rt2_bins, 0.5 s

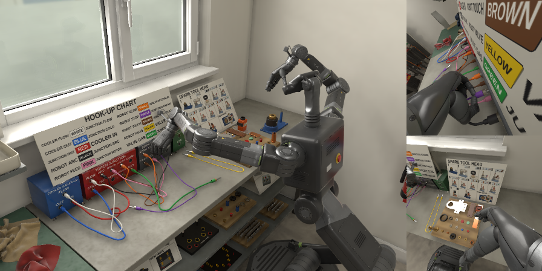R 394 -281 332, -27 55 -79, 94 -3 -34, 96, tips 15 -12 123, 21 106 124, 4 106 125, -13 107 122, -28 104 102. L 673 341 77, 20 1 -98, 8 -100 0, 0, tips 16 -39 107, 19 -53 109, 6 -46 62, -10 -43 56, -22 -42 51. Base. Camera -437 1335 974, 56 -68 -47, -76 -64 2

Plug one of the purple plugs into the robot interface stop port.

0 129 128 128 128 128 128 0 128 128 128 128 128 128 128 128 128 128 128 128 128 128 128 132 128 128 128 126 127 255 128 128 128 128 128 128 128 128 128 128 128 128 128 128 128 128 128 128
